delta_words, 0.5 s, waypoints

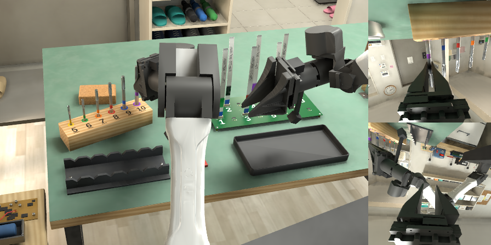R 166 552 785, -92 15 -35, 37 10 -92, 29. L -87 619 958, -64 22 74, -76 0 -65, 9. Camera 721, 3 60 80, 100 -5 0

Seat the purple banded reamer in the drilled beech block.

R left 1 tipright 1 L left 1 down 9 tipaway 0 close 9
